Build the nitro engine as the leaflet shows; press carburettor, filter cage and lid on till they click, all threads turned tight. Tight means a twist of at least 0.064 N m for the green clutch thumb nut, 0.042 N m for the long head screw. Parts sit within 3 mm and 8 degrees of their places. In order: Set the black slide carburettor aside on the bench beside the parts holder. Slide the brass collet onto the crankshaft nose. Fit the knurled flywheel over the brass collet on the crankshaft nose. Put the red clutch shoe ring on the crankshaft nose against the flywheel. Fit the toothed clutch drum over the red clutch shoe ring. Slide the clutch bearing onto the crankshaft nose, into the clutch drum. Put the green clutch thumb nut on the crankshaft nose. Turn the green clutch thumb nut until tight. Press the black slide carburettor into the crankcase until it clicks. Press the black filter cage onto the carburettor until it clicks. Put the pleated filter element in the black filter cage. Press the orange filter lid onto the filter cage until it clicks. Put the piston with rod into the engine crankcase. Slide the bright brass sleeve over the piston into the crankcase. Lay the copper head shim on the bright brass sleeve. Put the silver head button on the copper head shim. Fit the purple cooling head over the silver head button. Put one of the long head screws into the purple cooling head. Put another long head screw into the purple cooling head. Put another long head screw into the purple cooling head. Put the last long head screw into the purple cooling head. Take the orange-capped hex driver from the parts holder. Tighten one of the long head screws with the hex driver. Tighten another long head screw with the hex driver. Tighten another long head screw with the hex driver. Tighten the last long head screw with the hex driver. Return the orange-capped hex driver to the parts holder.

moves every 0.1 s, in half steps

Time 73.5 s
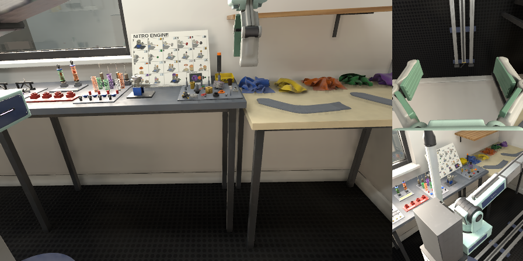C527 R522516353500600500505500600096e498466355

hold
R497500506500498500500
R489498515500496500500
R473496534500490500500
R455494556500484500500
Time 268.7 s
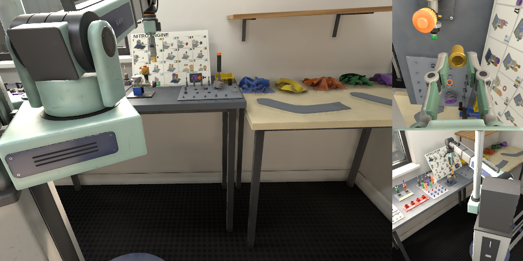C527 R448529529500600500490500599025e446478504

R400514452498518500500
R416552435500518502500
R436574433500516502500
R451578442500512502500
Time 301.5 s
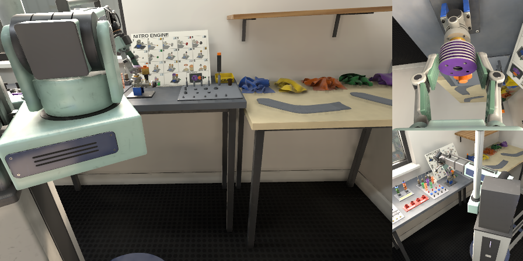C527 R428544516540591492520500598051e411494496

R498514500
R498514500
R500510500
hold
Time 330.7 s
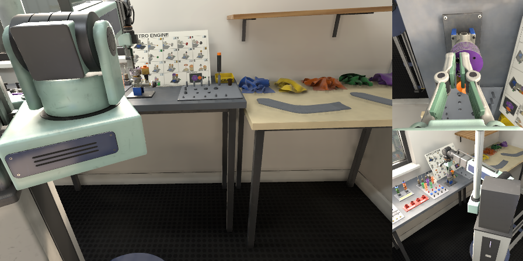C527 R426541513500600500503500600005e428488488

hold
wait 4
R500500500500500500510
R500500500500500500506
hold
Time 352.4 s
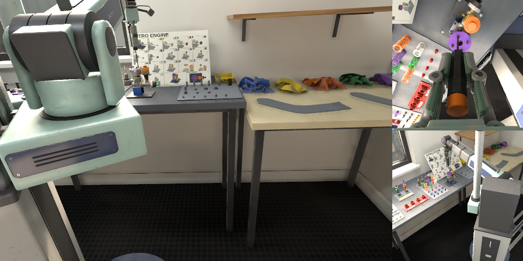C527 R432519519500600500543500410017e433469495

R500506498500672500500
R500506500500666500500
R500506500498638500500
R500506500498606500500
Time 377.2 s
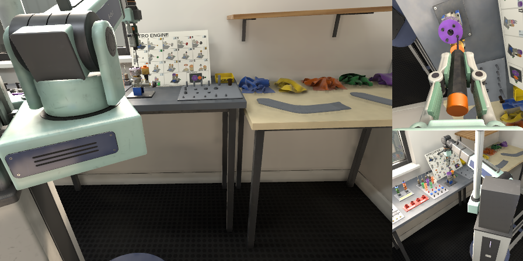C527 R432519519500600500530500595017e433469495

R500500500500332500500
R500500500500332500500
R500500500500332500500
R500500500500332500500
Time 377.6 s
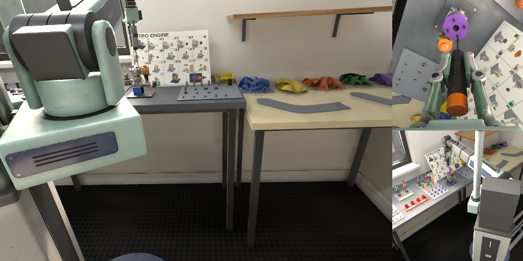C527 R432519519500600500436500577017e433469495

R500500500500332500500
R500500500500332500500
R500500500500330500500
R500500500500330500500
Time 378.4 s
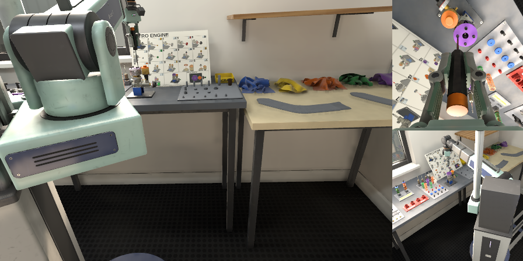C527 R432519519500600500438500422017e433469495

R500500500500332500500
R500500500500332500500
R500500500500332500500
R500500500500330500500
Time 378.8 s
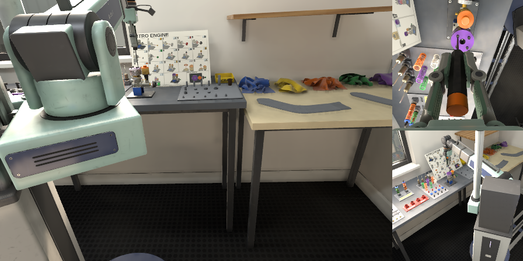C527 R432519519500600500521500402017e433469495

R500500500500330500500
R500498500500330500500
R500498500500340500500
R500498500500382500500
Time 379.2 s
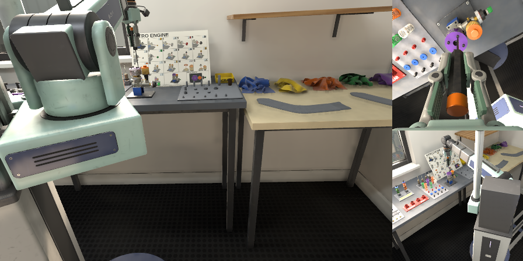C527 R432519519500600500589500455017e433469495

R500500500500430500500
hold
hold
hold
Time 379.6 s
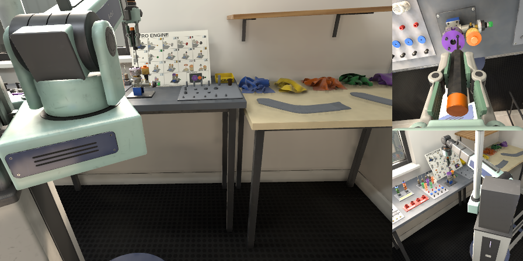C527 R432519519500600500599500484017e433469495

R500500500500498500500
hold
hold
R500506500500506500500
R500512500500518500500
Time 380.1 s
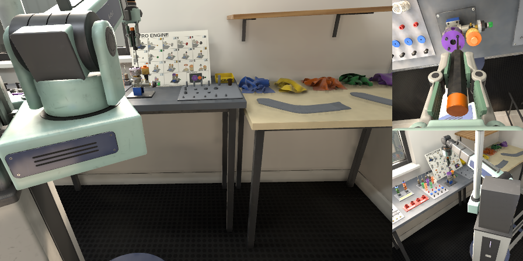C527 R432519519500600500599500484017e433469495

R500512500500560500500
R500508500502606500500
R500506500500642500500
R500506500500656500500
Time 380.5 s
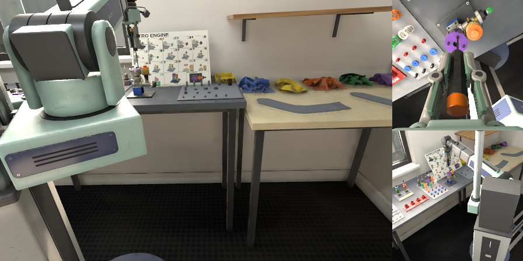C527 R432520519500600500577500437017e433470495

R500506500500634500500
R500506500500604500500
R500506500500578500500
R500506500500566500500
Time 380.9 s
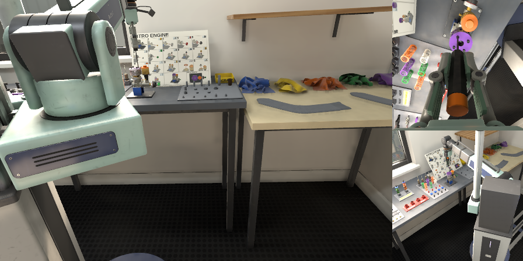C527 R433520519500600500531500405017e433470495

R500506500500560500500
R500506500500558500500
R500506500500558500500
R500506500500558500500
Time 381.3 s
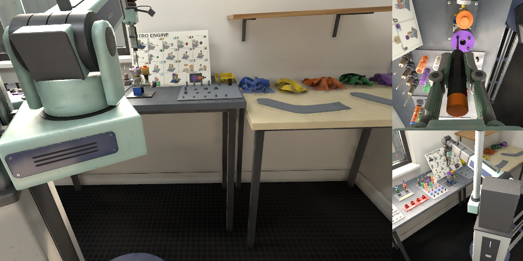C527 R433520519500600500501500400017e433470495

R500506500500558500500
R500506500500556500500
R500506500500556500500
R500506500500562500500
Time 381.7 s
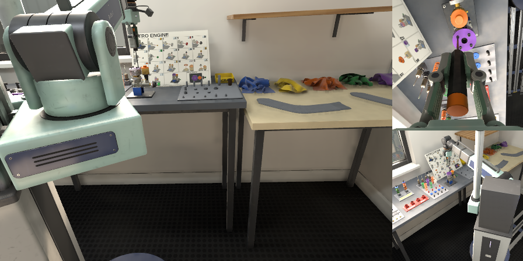C527 R433520519500600500471500404017e433470495

R500506502500590500500
R500506502500618500500
R500506502500616500500
R500506502500598500500
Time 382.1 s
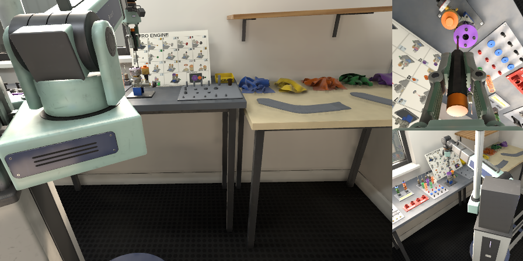C527 R433520519500600500426500433017e433470495

R500506502500576500500
R500506500500564500500
R500506500500560500500
R500506500500564500500
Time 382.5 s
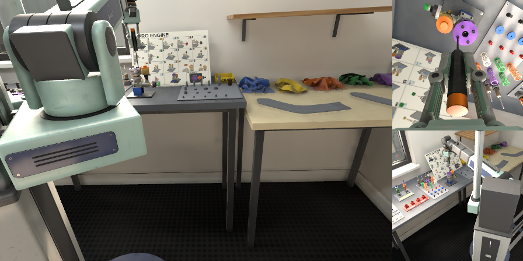C527 R433520519500600500407500463017e433470495

R500506500500590500500
R500506500500622500500
R500506500500650500500
R500506502500664500500
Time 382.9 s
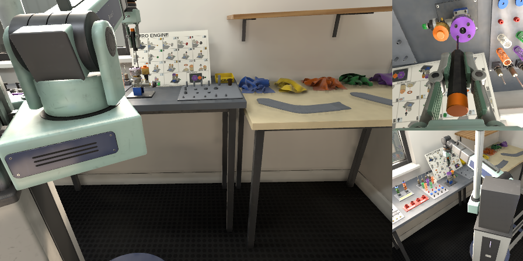C527 R432520519500600500403500524017e433470495

R500506502500670500500
R500506502500666500500
R500506500500638500500
R500506500500606500500
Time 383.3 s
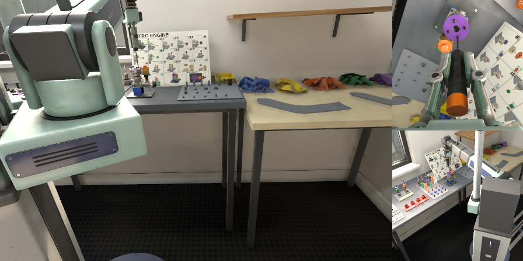C527 R432520519500600499445500583017e433470495

R500506500500578500500
R500506500500564500500
R500506500500560500500
R500506500500564500500
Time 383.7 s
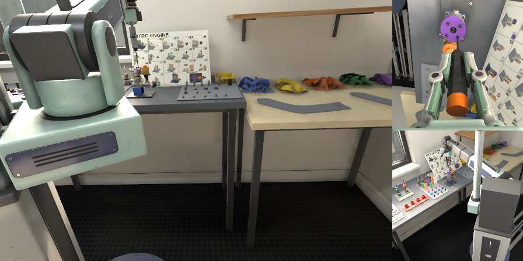C527 R432520519500600500484500599017e433470495

R500506500500590500500
R500506500500622500500
R500506500500650500500
R500506500500664500500
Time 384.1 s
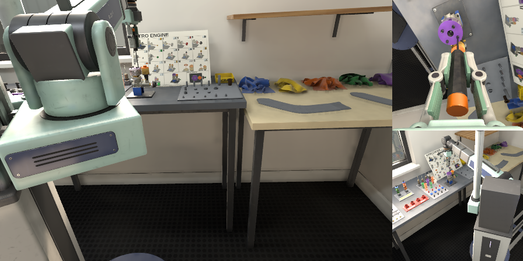C527 R432520519500600500545500589017e433470495

R500506500500668500500
R500506500500662500500
R500504500500618500500
R500502500500566500500
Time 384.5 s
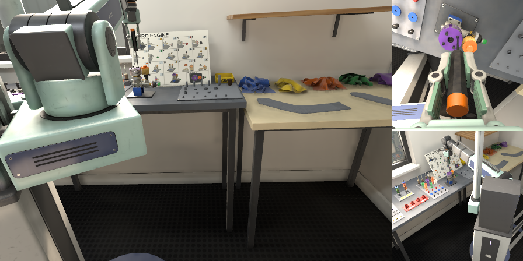C527 R432520519500600500594500533017e433470495

R500498500500522500500
R500496500500500500500
R500494500500490500500
R500494500500480500500
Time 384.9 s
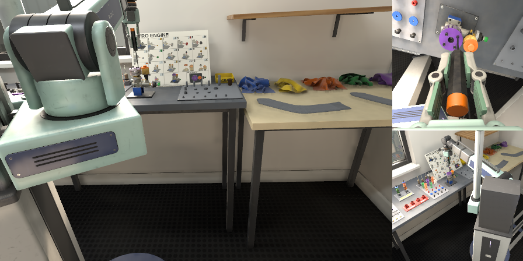C527 R432519519500600500595500531017e433470495

R500494502500442500500
R500496500500398500500
R500498500500360500500
R500500500500342500500
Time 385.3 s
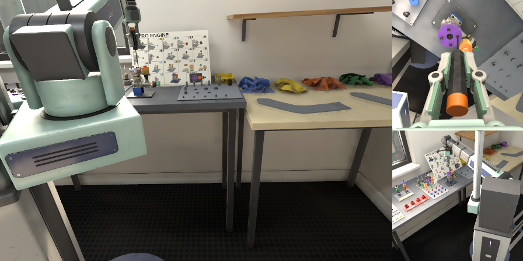C527 R432519519500600500568500574017e433469495

R500500500500336500500
R500500500500334500500
R500500500500332500500
R500500500500332500500
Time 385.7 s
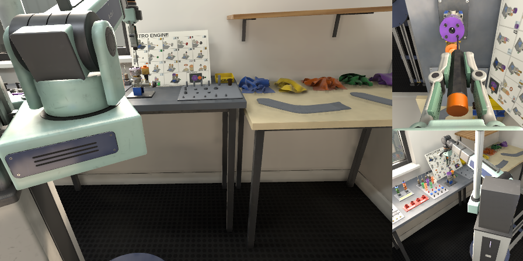C527 R432519519500600500487500599017e433469495

R500500500500330498500
R500500500500336498500
R498500500500364500500
R500500500500396500500
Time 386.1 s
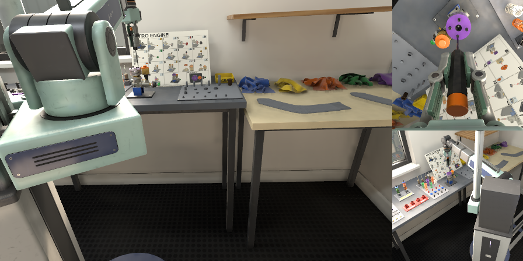C527 R432519519500600500419500558017e433469495

R500500500500424500500
R500500500500436500500
R500500500500442500500
R500500500500438500500
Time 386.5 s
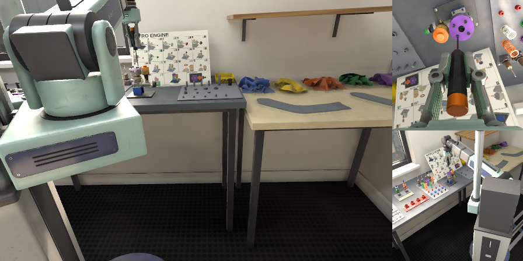C527 R432519519500600500403500526017e433469495

R500500500500412500500
R500500500500380500500
R500500500500352500500
R500500500500340500500
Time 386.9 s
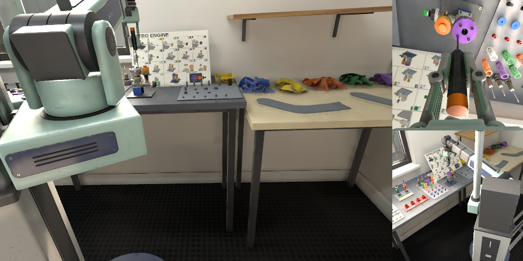C527 R432519519500600500406500465017e433469495

R502500500500334500500
R502500500500332500500
R500500500500332500500
R500500500500332500500
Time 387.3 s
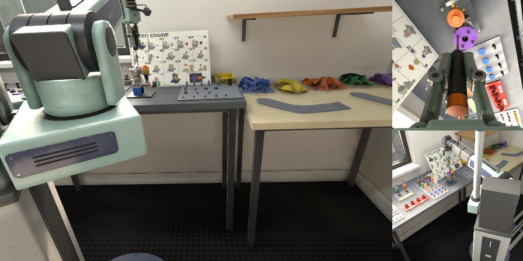C527 R433519519500600500467500406017e433469495

R500500500500332500500
R500498500500332500500
R500498500500332500500
R498498500500332500500
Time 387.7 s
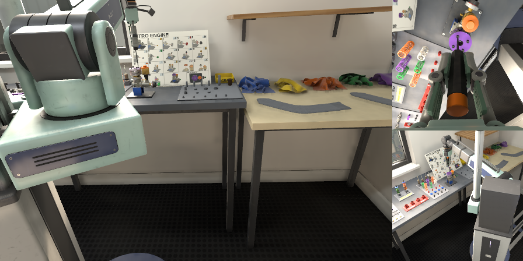C527 R433519519500600500552500415017e433469495

R498500500500330500500
R498500500500338500500
R500500500500380500500
hold
